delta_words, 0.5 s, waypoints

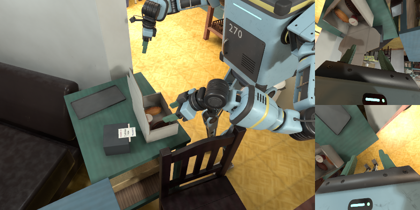R -73 644 1047, -21 98 -4, -5 3 100, 65. L 46 610 544, -65 71 27, -38 0 -93, 65. Base. Camera 856, 0 72 69, 100 0 0

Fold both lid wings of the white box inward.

R left 19 down 7 near 60 tipnear 5 ccw 18 tipleft 9 L left 55 down 57 near 15 tipnear 1 cw 3 B500500500
